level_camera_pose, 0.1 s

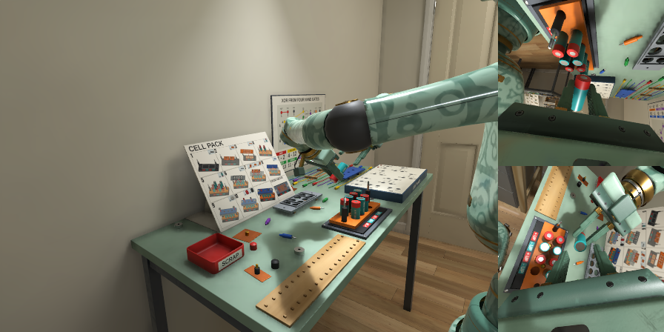R 315 182 859, -64 71 -30, -76 -61 20, 46. L 262 233 833, 65 70 30, -42 0 91, 25. Base. Camera 388, -1 22 97, 100 5 0
R579545465436571470424439520046 L566558458565570530458500591025 B500500500

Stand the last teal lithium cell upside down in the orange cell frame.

R578546464 L566558458565570530458500591000
